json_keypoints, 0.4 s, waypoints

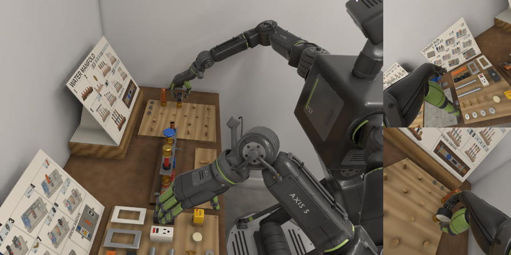R 487 -507 873, 0 0 -100, 99 -14 0, 38, tips 15 21 124, 24 73 125, 6 73 125, -10 41 66, -21 39 59. L 519 297 1113, 0 0 -100, -100 0 0, 96, tips 15 12 123, 21 -106 124, 4 -106 125, -13 -107 122, -28 -104 102. Base. Camera 584 650 1635, -11 -76 -64, -99 8 8
{"right": {"points": [486.6, -507.4, 993.3, 458.4, -503.4, 873.2, 515.5, -511.4, 873.4], "thumb": [15.2, 20.5, 124.2], "index": [23.8, 73.0, 125.3], "middle": [6.5, 73.4, 125.5], "ring": [-10.0, 40.5, 66.0], "little": [-21.4, 39.2, 59.5]}, "left": {"points": [519.2, 297.1, 1233.0, 460.9, 297.3, 1113.1, 576.9, 297.3, 1112.9], "thumb": [15.0, 12.0, 123.1], "index": [21.1, -105.6, 124.2], "middle": [4.0, -106.2, 125.3], "ring": [-12.6, -106.9, 121.5], "little": [-28.1, -104.4, 102.2]}, "base": [0.0, 0.0, 0.000]}

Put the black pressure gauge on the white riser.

{"right": {"points": [486.4, -507.1, 993.0, 463.6, -503.9, 873.0, 509.7, -510.3, 873.1], "thumb": [15.2, 25.5, 124.2], "index": [23.8, 66.9, 125.3], "middle": [6.5, 66.2, 125.5], "ring": [-10.0, 40.4, 65.6], "little": [-21.2, 39.3, 59.6]}, "left": {"points": [519.2, 297.3, 1233.0, 461.1, 297.3, 1113.1, 577.1, 297.3, 1112.9]}}
